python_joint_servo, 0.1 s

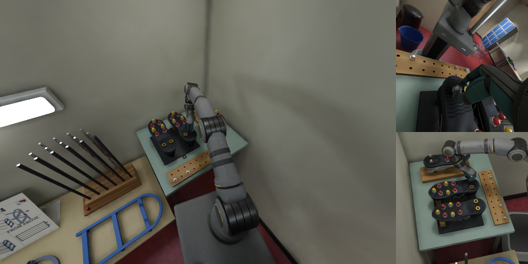R joints 3 58 0 43 15 113 -155, 509 7 939, 0 0 -100, -89 45 0, 5, tips 13 27 104, 14 52 106, 6 37 60. Torso joints 520. Base. Camera 14 134 1490, 63 -21 -75, -32 -95 0
arm.servo_j([0.057, 1.013, 0.000, 0.745, 0.269, 1.979, -2.700])
arm.gripper.move(0.005)
arm.move_thumb(0.013, 0.027, 0.104)
arm.move_index(0.014, 0.052, 0.106)
arm.move_middle(0.006, 0.037, 0.060)
torso.move(0.520)
base.move(0.000, 0.000, 0.000)

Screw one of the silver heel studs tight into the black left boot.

arm.servo_j([0.077, 0.963, -0.008, 0.832, 0.327, 1.906, -2.608])
arm.gripper.move(0.000)
arm.move_thumb(0.014, 0.042, 0.099)
arm.move_index(0.016, 0.032, 0.098)
arm.move_middle(0.006, 0.037, 0.057)
